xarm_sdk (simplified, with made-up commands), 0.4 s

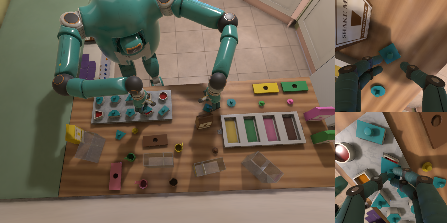R 477 -25 951, 2 0 -100, 75 -66 1, 5, tips 0 -14 146, 12 11 147, -12 4 145. L 544 313 912, -1 1 -100, -99 -17 0, 33, tips 0 26 145, 12 -24 146, -12 -24 146. Base. Camera 875 37 1841, -36 5 -93, 29 96 -6
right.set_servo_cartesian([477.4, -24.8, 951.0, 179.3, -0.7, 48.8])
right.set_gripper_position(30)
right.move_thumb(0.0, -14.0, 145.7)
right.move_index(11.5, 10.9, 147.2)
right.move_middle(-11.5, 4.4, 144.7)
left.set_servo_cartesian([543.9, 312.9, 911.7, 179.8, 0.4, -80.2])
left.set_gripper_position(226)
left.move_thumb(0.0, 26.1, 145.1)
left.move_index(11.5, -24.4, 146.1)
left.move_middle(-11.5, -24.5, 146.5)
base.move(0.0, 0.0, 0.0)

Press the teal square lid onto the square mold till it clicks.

right.set_servo_cartesian([477.3, -25.1, 928.7, 178.0, -1.4, 48.9])
right.set_gripper_position(0)
right.move_thumb(0.0, -9.4, 143.5)
right.move_index(11.5, 3.8, 144.6)
right.move_middle(-11.5, 4.9, 145.2)
left.set_servo_cartesian([546.5, 312.8, 884.5, 179.7, 0.4, -80.2])
left.set_gripper_position(142)
left.move_thumb(0.0, 19.7, 145.1)
left.move_index(11.5, -19.1, 146.1)
left.move_middle(-11.5, -17.7, 146.4)
